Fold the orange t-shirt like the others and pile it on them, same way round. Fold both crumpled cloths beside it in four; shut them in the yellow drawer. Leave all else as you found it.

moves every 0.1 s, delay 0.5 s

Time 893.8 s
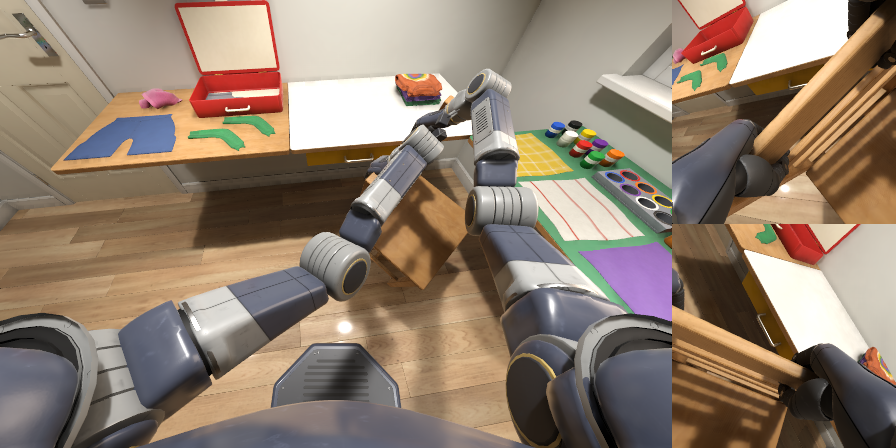C555 R567613405509600502439504579000t516558618i521572624m504567624r487573621l471587609e570581312 L537626375518598502558491419000t519438615i520419629m505447623r488428621l473419609e497587289 E500554

R510528484 L497485497r500501500l499502500
R510528484 L497484497r500504499l499502500
R510528484 L497483497t501488492i500502500r500502500l499502500
R510528484 L496483497r500499500l499502500
R508528485 L495483499
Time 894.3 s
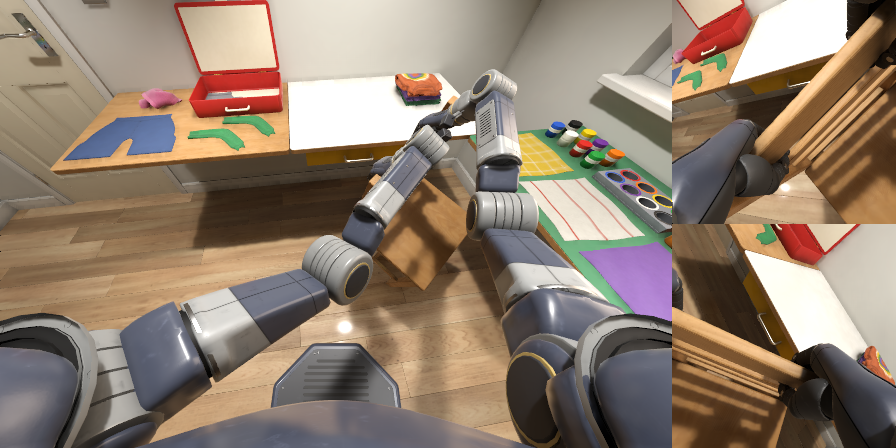C555 R568613403509600503438503579000t516558618i521572624m504567624r487574621l471588609e571583311 L539625373518598502558491419000t519438615i520419629m504446625r488429622l473421609e498588288 E500554

Ll499502500
Lr500501500l499503500
hold
R506527488 L494484501
R507519487 L495477501r500499500
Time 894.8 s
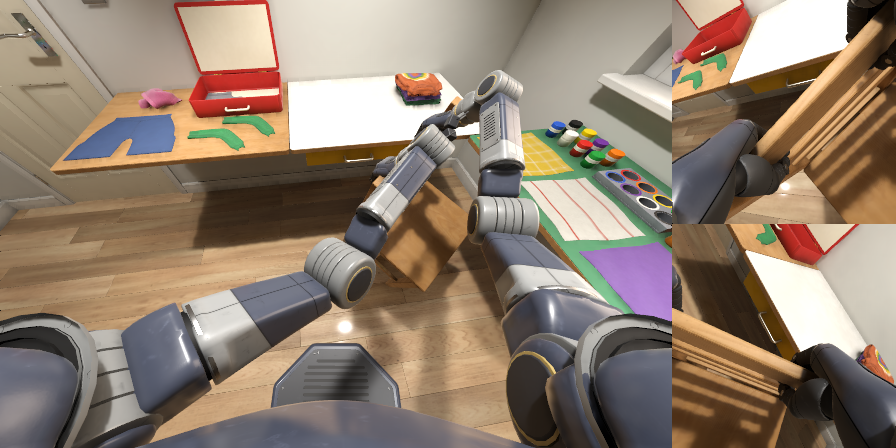C555 R570613401508600503439503579000t516558618i521572624m504567624r487574621l471588609e572585309 L540623370518598501557490419000t519440616i520420629m503443626r487431621l473424609e499588286 E500554

R507510487 L495468500
R506503487 L495463500
R504497487 L495464499t500480486m503518492r500502500l500499500
R502493487 L494463498r501505499
R499488488 L495467496
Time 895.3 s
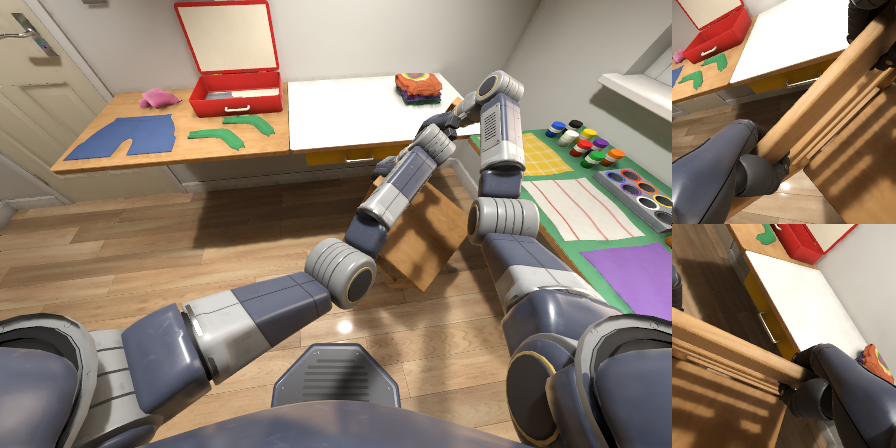C555 R570613401508600502439503579000t516558618i521572624m504567624r487574621l471588609e572585309 L540623370518598501557490419000t519440617i520420629m502443626r487430621l473427609e499588286 E500554

R500483491 L499477492504498498500
R506479492 L504488489t506476486m503526489l500501500
R511481490 L509495486
R513475487 L511496483m503529487r501507498
R513478482 L510494480
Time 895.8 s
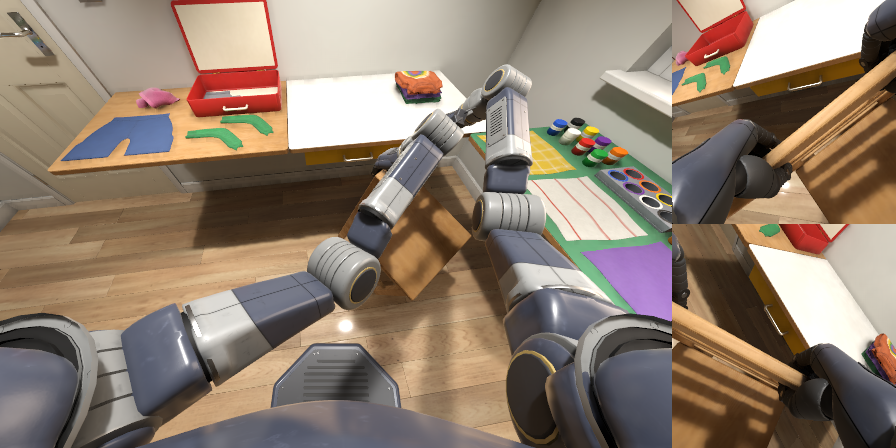C555 R572614396507599492440510579000t517557619i520571624m504565624r487571621l472587609e572583308 L539614368518598500558490419005t516448620i520421629m502434630r487427622l473426609e499585284 E500554

R511482479e512503493 L507492479m502527489r500506498
R510488478 L505488478
R510489480 L505487480
R510490483 L505489482
R511489485 L505492483
